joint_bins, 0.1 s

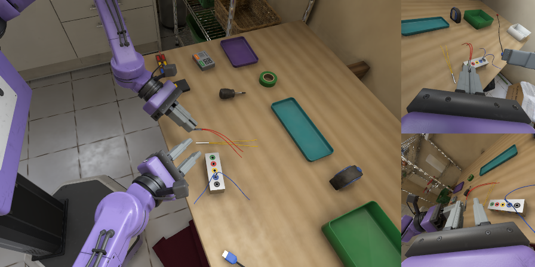R joints 94 69 64 133 -22 25 128, 504 -91 155, 70 66 -26, 44 -69 -57, 26. L joints 110 39 53 122 5 36 94, 522 4 115, 63 -59 -51, -62 -77 12, 5. Torso joints 680. Camera 458 -369 676, 13 52 -85, 98 -20 3

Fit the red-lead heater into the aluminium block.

123 122 133 125 128 128 136 72 119 135 134 129 114 120 130 0 128
